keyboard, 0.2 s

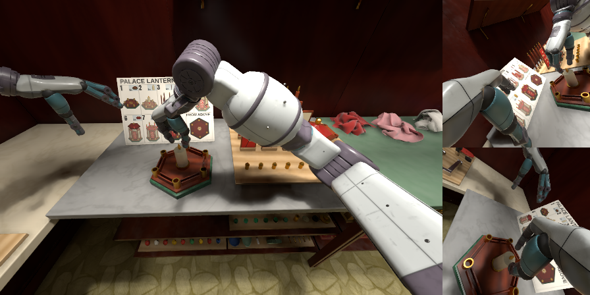R -144 287 394, 7 99 12, -88 0 48, 21, tips 21 29 153, 22 87 155, 9 54 91. L -408 227 449, 24 94 26, -65 35 -68, 119, tips 22 14 152, 30 -130 154, 6 -130 154. Base. Head -1 39. Camera 433, 0 63 78, 100 0 0

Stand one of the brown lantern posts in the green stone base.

R> d8 r36 w10 e1 x6 thumb 0 2 1 index 1 -3 0
